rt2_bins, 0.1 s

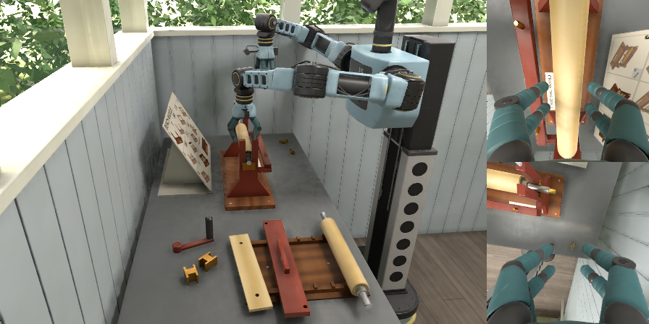R 401 -312 321, 0 0 -100, 18 -98 -1, 39, tips 19 -28 131, 19 28 131, -19 28 131, -19 -28 131. L 512 -33 171, 0 0 -100, 100 0 0, 54, tips 19 35 131, 19 -35 131, -19 -36 131, -19 35 131. Base. Camera 629 1270 705, -8 -90 -44, -100 9 0

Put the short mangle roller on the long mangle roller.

0 128 128 128 128 128 128 164 128 128 128 128 128 128 128 128 128 128 128 128 117 138 133 128 128 128 132 128 128 128 128 128 128 128 128 128 128 128 128 128 128 128
